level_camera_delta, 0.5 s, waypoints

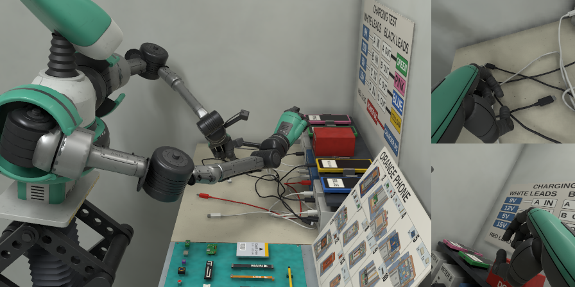R 224 527 1471, 46 40 80, 29 -91 29, 7, tips 17 31 106, 18 63 107, 6 43 74, -10 40 66, -21 39 60. L 50 684 1580, 37 93 5, 11 0 -99, 7, tips 17 -31 106, 18 -63 108, 7 -43 74, -10 -40 66, -22 -40 59. Base. Camera 714, -1 36 93, 100 2 0

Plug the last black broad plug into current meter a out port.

R500500500i500499500m500500501r500499500l500500500 L493478507500500500501t500500500i500500500m500500500r500500500l501501500 B500500500
